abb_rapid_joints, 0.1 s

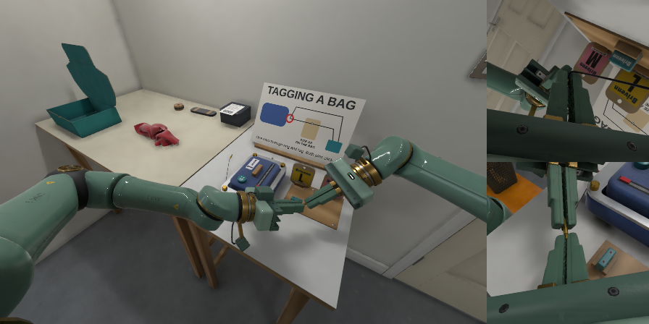R joints 96 21 -91 65 -68 93 -128, 536 -6 82, -47 68 -57, 76 64 14, 1. L joints 73 50 -85 126 7 -28 -88, 511 23 82, 56 -79 -25, 72 61 -33, 4. Torso joints 204. Base. Head 23 39. Camera 206 34 447, 71 31 -63, 40 -92 0
T_ROB_R: MoveAbsJ [96.1,21.1,-90.6,65.1,-67.6,93.4,-127.9], vmax, fine, tool0;
T_ROB_R: g_MoveTo 1.5;
T_ROB_L: MoveAbsJ [72.9,49.6,-85.1,126.1,7.2,-27.7,-87.6], vmax, fine, tool0;
T_ROB_L: g_MoveTo 3.7;
Set_torso [204.3];
Set_base [0.0,0.0,0.0];
Set_head [23.3,39.4];

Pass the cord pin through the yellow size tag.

T_ROB_R: MoveAbsJ [96.1,20.9,-90.6,64.8,-67.6,93.6,-128.1], vmax, fine, tool0;
T_ROB_R: g_MoveTo 12.5;
T_ROB_L: MoveAbsJ [72.9,49.6,-85.1,126.1,7.2,-27.6,-87.6], vmax, fine, tool0;
T_ROB_L: g_MoveTo 0.4;
